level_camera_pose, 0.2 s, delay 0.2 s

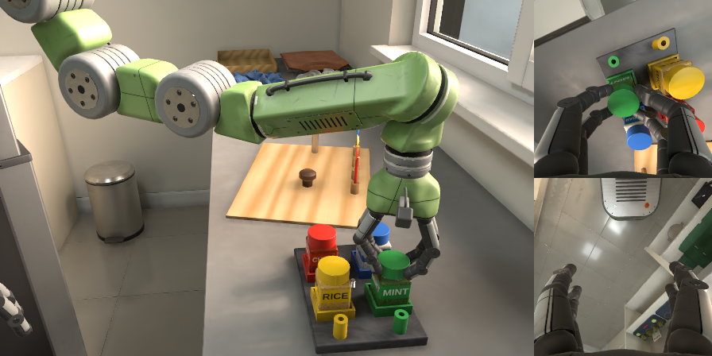R -352 371 340, 0 100 0, 77 0 64, 126, tips 18 -74 147, 18 74 147, -18 74 147, -18 -74 147. L 175 410 527, 0 100 0, -96 0 28, 27, tips 19 22 146, 18 -21 146, -18 -21 146, -18 22 146. Base. Camera 508, -1 46 89, 100 2 0
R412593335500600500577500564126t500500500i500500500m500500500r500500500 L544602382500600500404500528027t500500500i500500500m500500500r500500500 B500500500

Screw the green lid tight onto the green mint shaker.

L544603382500600500460500592013t499495498i501506499m501506499r501492498
